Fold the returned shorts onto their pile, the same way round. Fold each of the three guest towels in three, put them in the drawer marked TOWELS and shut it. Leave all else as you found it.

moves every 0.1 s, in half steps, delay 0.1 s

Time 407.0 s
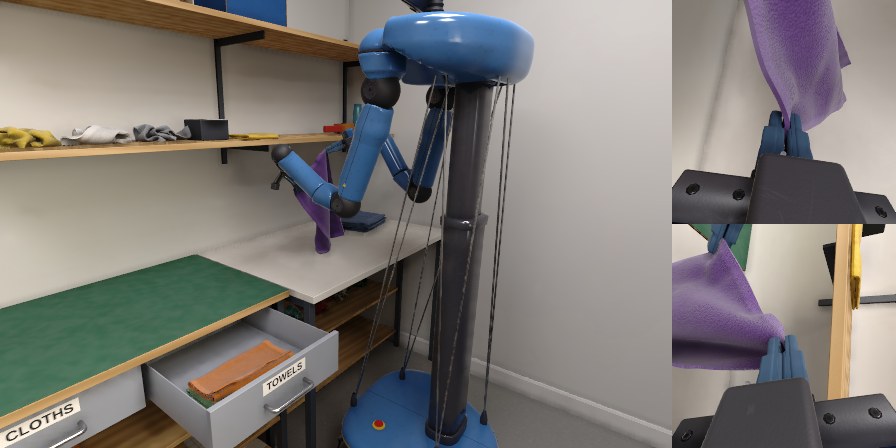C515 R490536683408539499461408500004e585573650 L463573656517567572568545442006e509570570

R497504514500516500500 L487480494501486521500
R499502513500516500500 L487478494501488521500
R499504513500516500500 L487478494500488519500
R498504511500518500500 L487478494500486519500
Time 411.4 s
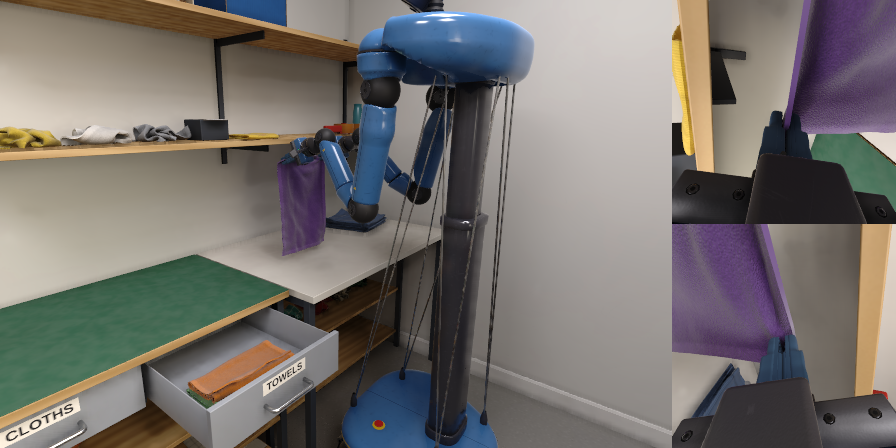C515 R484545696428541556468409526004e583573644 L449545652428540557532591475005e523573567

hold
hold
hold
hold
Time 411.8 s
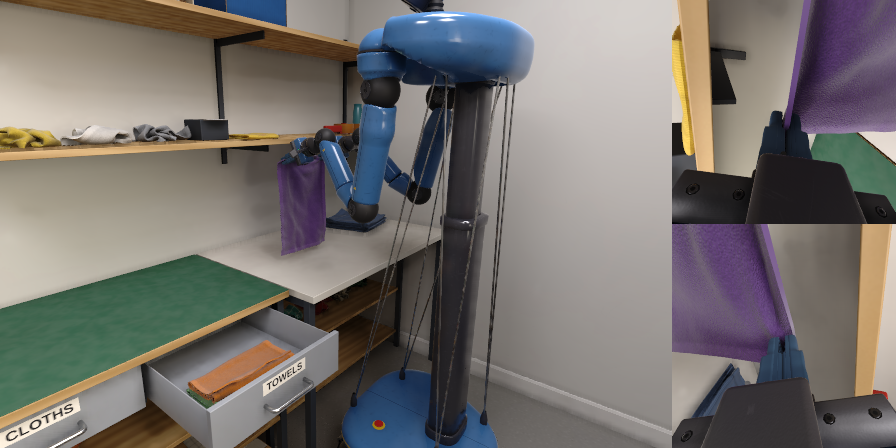C515 R484545696428541556468409526004e583573644 L449545652428540557532591475005e523573567

hold
hold
hold
hold
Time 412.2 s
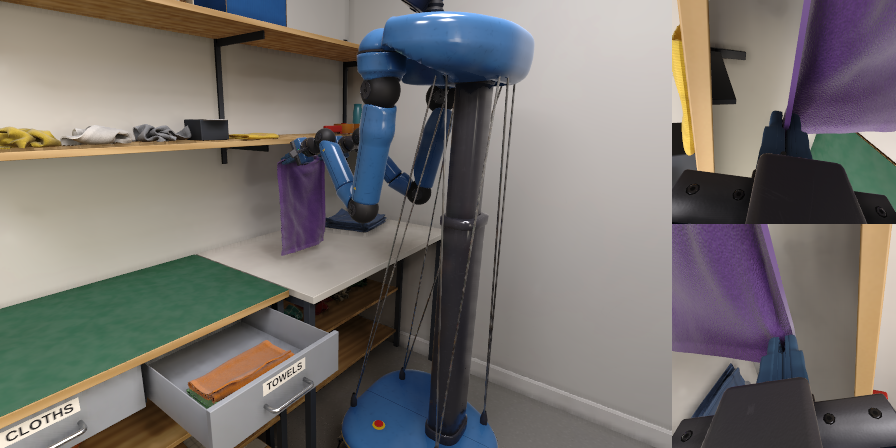C515 R484545696428541556468409526004e583573644 L449545652428540557532591475005e523573567

hold
hold
hold
R493506507499502498500 L492506505497500499500
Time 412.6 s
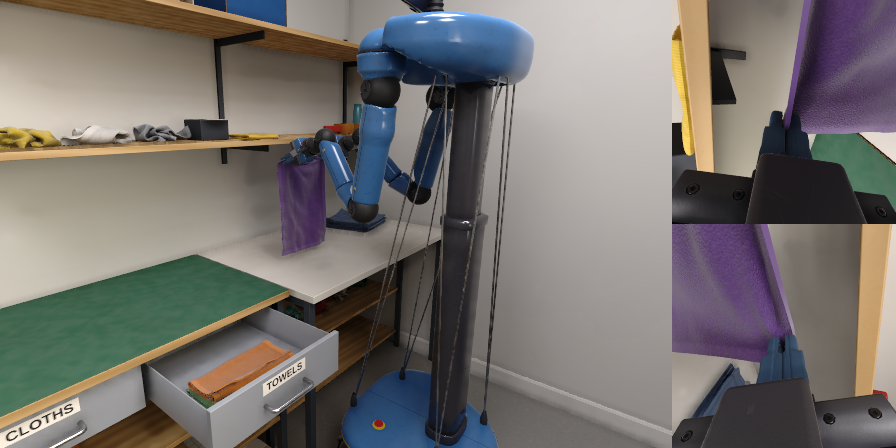C515 R484545696428541556468409526004e583573644 L449545652428540557532591475005e523573567

R484512513498502497500 L483512511496500498500
R481516515497500495500 L479516516497500495500
R481516515497500495500 L479516516497500495500
R481516515497500495500 L481516515497500495500
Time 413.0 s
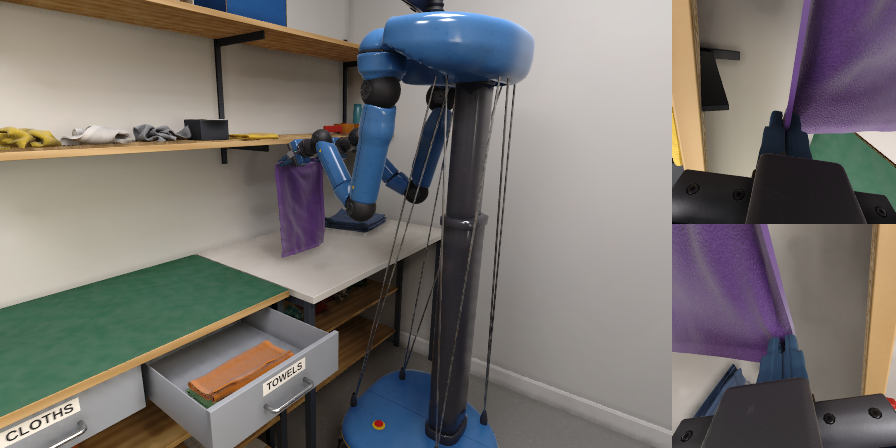C515 R480548698429544556466410528004e580573645 L445547655429544556534590473005e521572570

R483514514497500495500 L483514514497500495500
R485514514497500495500 L484512513498500497500
R486514511498500497500 L487514509496500498500
R503514498498500497500 L502514496495500496500
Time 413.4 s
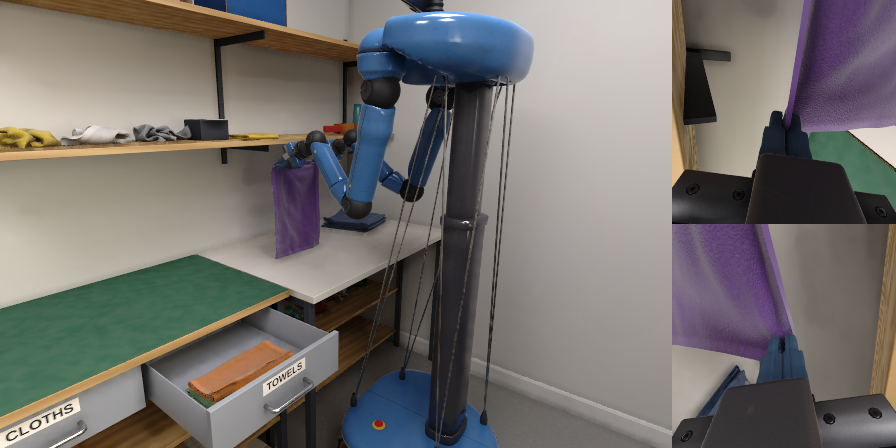C515 R476551702431548554463412530004e576572647 L441551658431547555537588471005e519571573

R524514482497500495500 L521514481497500495500
R533514474 L533512474498500497500
R533514474498500497500 L535514473498500497500
R535520473495500496500 L535520473497500495500
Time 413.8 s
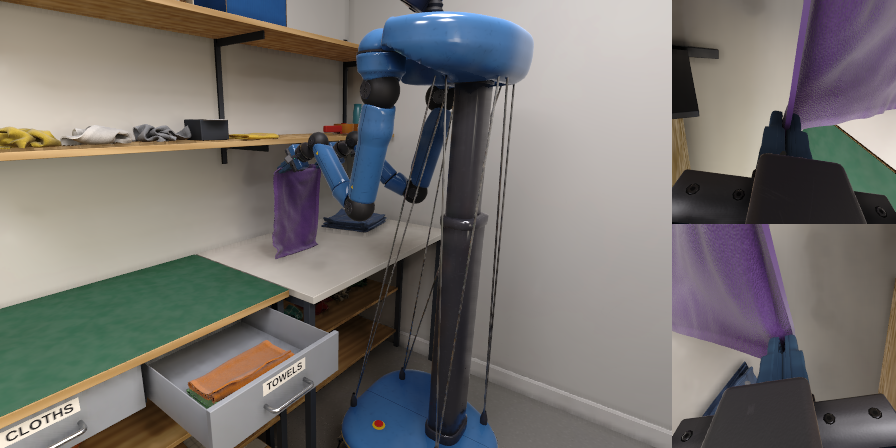C515 R481555698432551553460414531004e580573645 L446554654432551553540586469005e521572570

R535528473494500494500 L535528473494500494500
R535532473495500492500 L535534473493500493500
R533532474495502492500 L533534474495500492500
R533534474495502492500 L533534474495500492500
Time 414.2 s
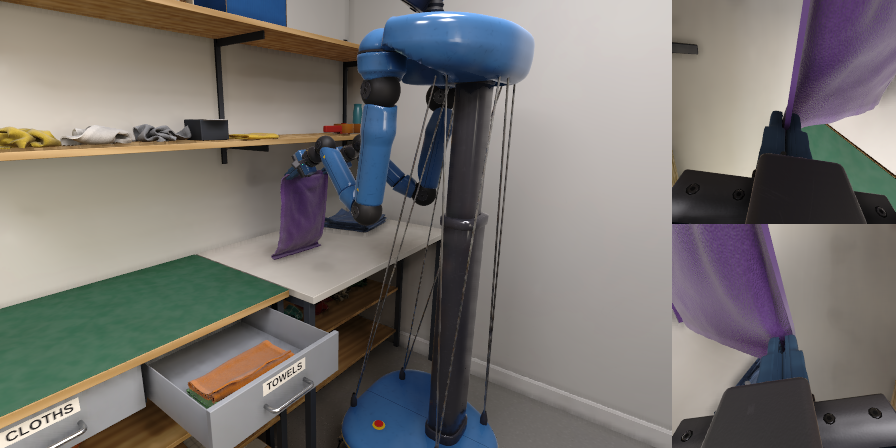C515 R488561692435556551456417535004e587574642 L454561648435556551544583465005e526574563

R535538473493500493500 L535536473493500493500
R535538473492500491500 L534538471492500491500
R533536474493500490500 L532538472493500490500
R532536477493500490500 L531538475493500490500
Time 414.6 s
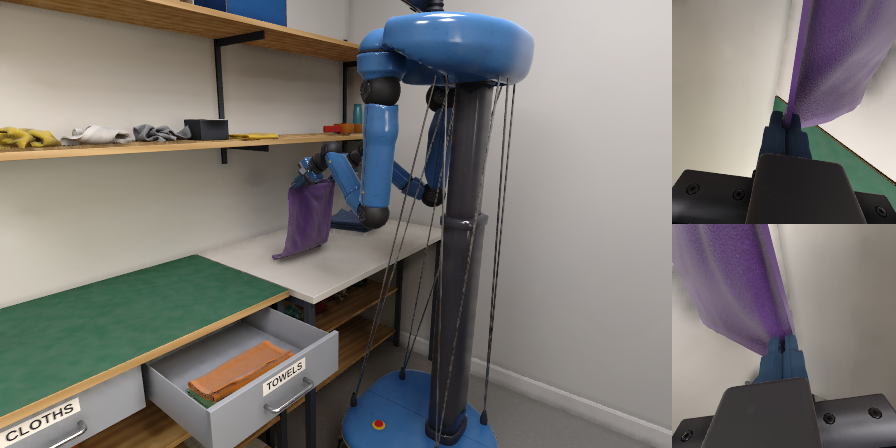C515 R496569686439563548451422539004e596575639 L461569642439563548549578461005e531575556

R533538474492500491500 L533538474492500491500
R533538474492500491500 L533536474492500491500
R531534478495500492500 L530534476495500492500
R519520485497500495500 L519520485497500495500
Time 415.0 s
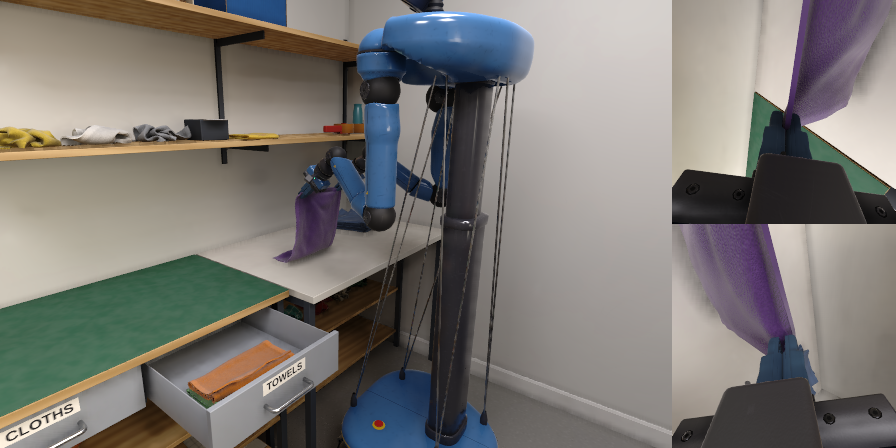C515 R503577680443569545446428543004e604575637 L468577636443569545554572457005e535575549

hold
R500502500 L500500500
hold
hold
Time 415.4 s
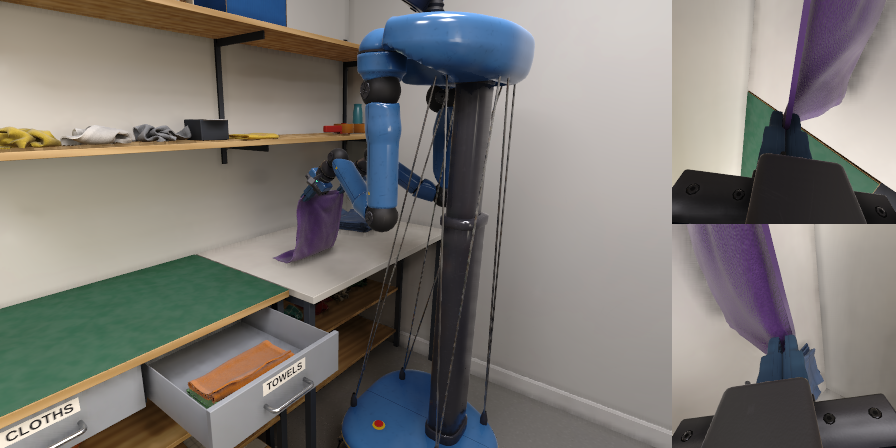C515 R505579679444571544445429544004e607574636 L470579635444570544555571456005e536575546

hold
hold
hold
hold
